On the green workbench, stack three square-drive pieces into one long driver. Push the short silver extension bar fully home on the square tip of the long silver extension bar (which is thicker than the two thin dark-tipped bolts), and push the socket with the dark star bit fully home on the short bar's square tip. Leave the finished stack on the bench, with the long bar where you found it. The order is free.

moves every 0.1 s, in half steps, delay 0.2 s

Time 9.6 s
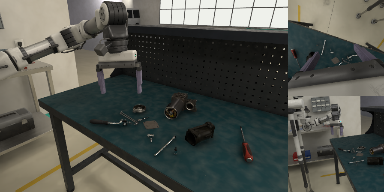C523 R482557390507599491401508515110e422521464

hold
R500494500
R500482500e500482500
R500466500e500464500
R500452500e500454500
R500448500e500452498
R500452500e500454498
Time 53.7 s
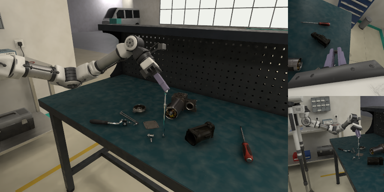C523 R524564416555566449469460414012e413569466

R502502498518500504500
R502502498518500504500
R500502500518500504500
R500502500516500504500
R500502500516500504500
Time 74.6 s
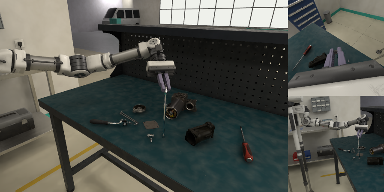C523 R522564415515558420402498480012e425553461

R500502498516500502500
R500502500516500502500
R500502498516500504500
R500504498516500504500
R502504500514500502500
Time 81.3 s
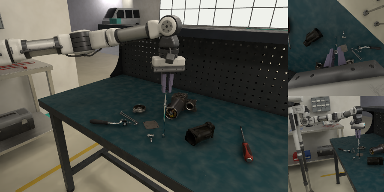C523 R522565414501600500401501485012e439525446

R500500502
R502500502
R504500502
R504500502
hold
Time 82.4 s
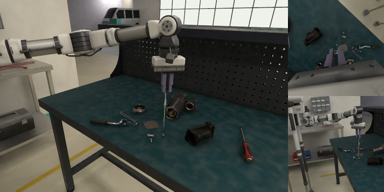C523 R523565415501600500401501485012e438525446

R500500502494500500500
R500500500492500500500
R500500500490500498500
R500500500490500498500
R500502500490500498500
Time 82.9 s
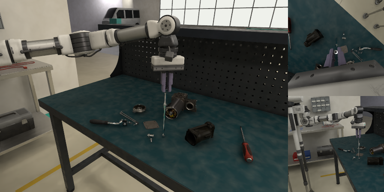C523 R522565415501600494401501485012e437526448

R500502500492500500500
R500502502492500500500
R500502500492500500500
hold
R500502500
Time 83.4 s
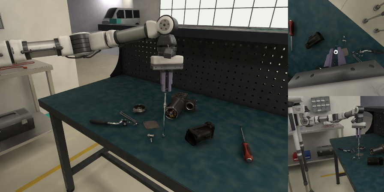C523 R522565415503599485401500485012e436528451

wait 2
R500502500502500500500
R502502498
R502502498504500500500
R502500498506500500500
R500500496510500502500
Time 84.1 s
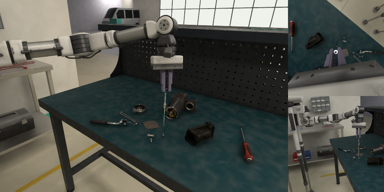C523 R522565415503599484401500485012e436528451

R500500496512500502500
R500500496512500502500
R500500496512500502500
R502500496512500500500
R502502496510500500500
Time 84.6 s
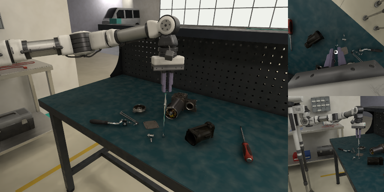C523 R523565414502600493401500485012e438526448

R500504498
R500506500
R500506500
R500504500
hold
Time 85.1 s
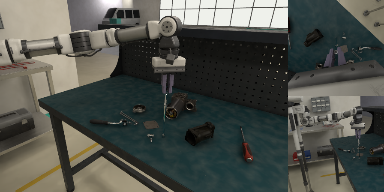C523 R523566414501600500401501485012e439525446

hold
R500500500
R500498500
R500498502
R498498504
R498498506
R498500504
R498500504
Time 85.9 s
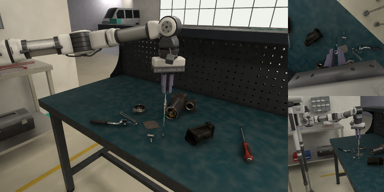C523 R522566414501600500401501485012e438525446

R498500504
hold
R500500502
R504500502
hold
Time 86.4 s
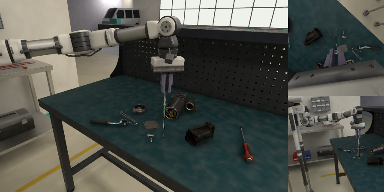C523 R522566415501600500401501485012e438525447

R504500500
hold
R500500500
R498500502
R496500502
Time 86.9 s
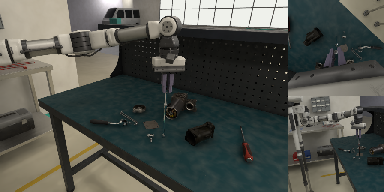C523 R523566415501600500401501485012e438525446

R498500500496500500500
R500500500494500500500
R500500500492500500500
R500500500490500498500
R500498500488500498500
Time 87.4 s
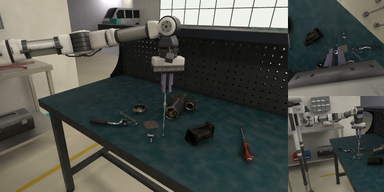C523 R523566415501600497401501485012e438525447

R500498500488500498500e496514510
R500500500488500498500
R500502500488500498500
R500500502488500498500
R500500500488500498500
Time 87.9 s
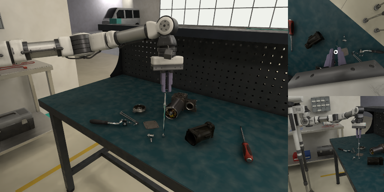C523 R523565415503599486401501485012e436528450

R500500500488500498500
R500500502490500500500
R500500502490500500500
R500500500488500498500
R500500500488500498500
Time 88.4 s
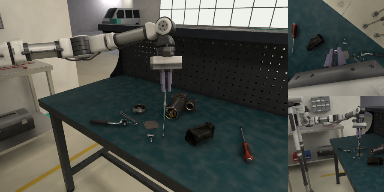C523 R522565416504597476401500485012e435531453

R500500500488500498500
R500500500488500498500
R498500500488500498500
R500502500488500498500
R500502500488500498500
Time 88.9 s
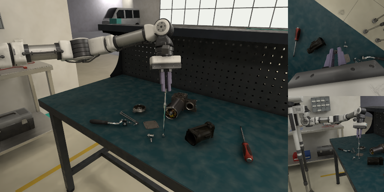C523 R522565416506593464401500485012e433534456

R500500500490500498500
R500500500490500498500
R500502500488500500500
R500502500486500500500
R500500500488500498500
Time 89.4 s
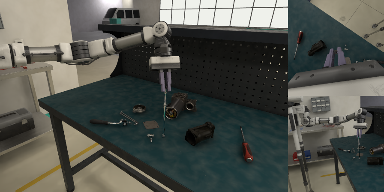C523 R522566416507589455401500485012e432537457

R500500500492500498500
hold
hold
R500504498502500500500
R500506496
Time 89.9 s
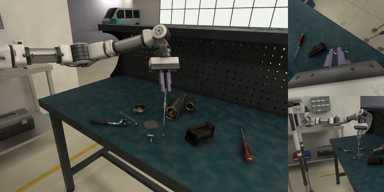C523 R522566416507585449401500485012e431539458

R500508496502500500500
R500512500
R500514500
R500518500502500502500
R500520500
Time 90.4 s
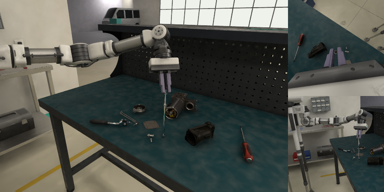C523 R522567415508586450401501485012e431540458

hold
hold
R502516502
R502510502
R500506500
R500502500
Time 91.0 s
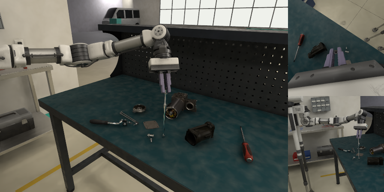C523 R522567415508586450401501485012e431540458

R500498500
R500496500
R500492500
R500492500
R500494500
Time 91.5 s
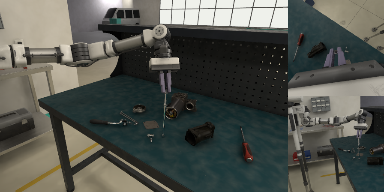C523 R523566415507587450401500485012e431539458

hold
hold
hold
R500506500
R500512500500500500524
hold
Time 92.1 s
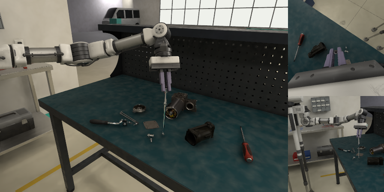C523 R523565415507587450401500485012e431538458

hold
hold
hold
hold
hold
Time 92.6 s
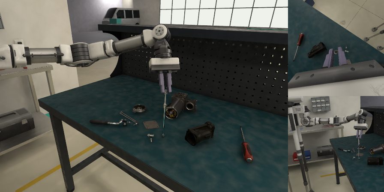C523 R523567415507587450401500485023e431539458

hold
R500502500498500500500
R500514500490500498500
R498528500482500496500
R498544502470500496500
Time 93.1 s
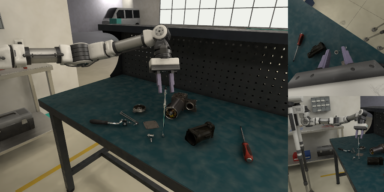C523 R523567415507586450401500485036e431539458

R500556502462500494500
R500566502456500492500
R500570502456500492500
R500568504466500494500
R500562500476500496500
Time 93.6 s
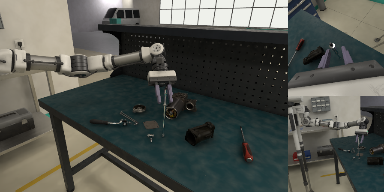C523 R522579415510568428401500486036e426555460

R500548500484500498500
R498534500490500500464
hold
R500504500
hold
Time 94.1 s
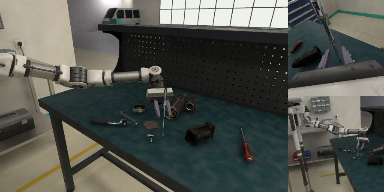C523 R522594416512550414401500486036e425566456

hold
hold
hold
hold
R500478500
R500456498502500498500
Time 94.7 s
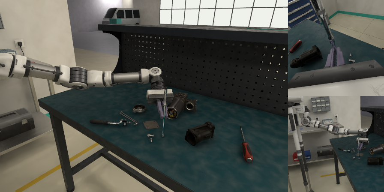C523 R522594416512550414401500486006e425566456

R496454492516506494500
R494466484532514492500
R494482478542518488500
R492494476548522486500e512468500
R492502476550522486500
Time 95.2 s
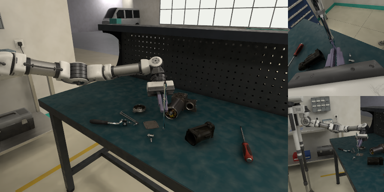C523 R522586413510563423400506493006e425561458

R494506476550522488500
R494512476548522488500
R494516476548522486500
R494520478550520486500
R494524478550520486500
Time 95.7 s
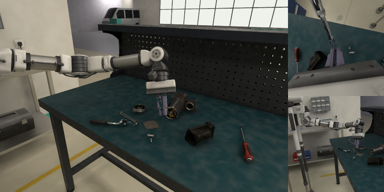C523 R520588407507590457403517519006e429552458

R496528478550522486500
R496534478550522486500
R498538480550522486500
R498540478550522486500
R498546478550522488500
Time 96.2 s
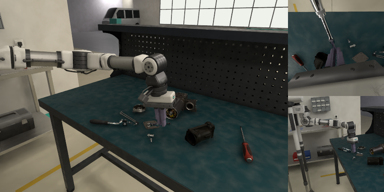C523 R518596401517599501412515545006e433545453

R498550478548520488500e524502454
R498558482538516490500e518518458
R498564486526512492500
R498556494
R498540498
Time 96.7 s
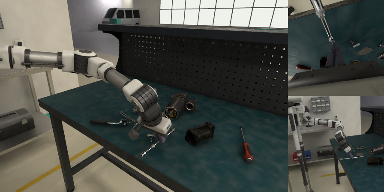C523 R518610396531588536423501564006e439544443

R500524500500500500500
R500516500
hold
hold
R500502500
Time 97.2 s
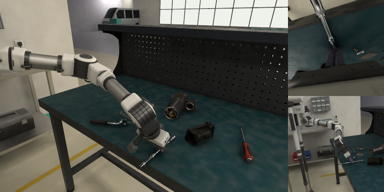C523 R518618395533587538424500565006e440548440

R500500500500500500521
hold
hold
hold
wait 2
R500496500
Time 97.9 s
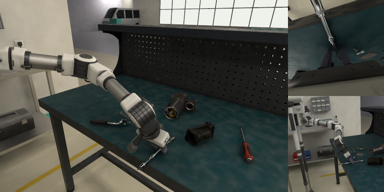C523 R518618395533586538424500565027e440548440

R500478500
R498452500
R482428502
R466414504
R456414504
R452426504e488468530
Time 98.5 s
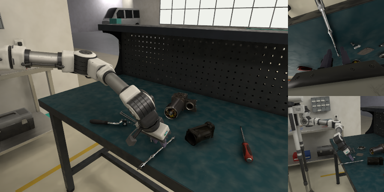C523 R515606396533587538424500565027e439540444

R460444504e488478526
R474464502e492488516
R488482502e498496504
Re500498500
hold
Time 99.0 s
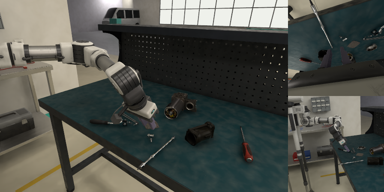C523 R506591396533586538424500565027e437535450

hold
hold
hold
hold
hold
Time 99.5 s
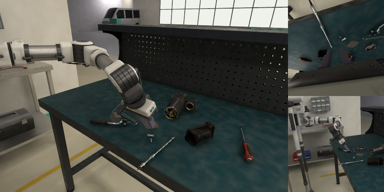C523 R506590396533587538424500565027e436535450

hold
hold
hold
hold
hold
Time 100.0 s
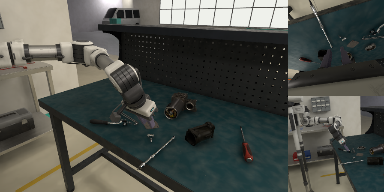C523 R506590396533587538424500565027e436535450

done
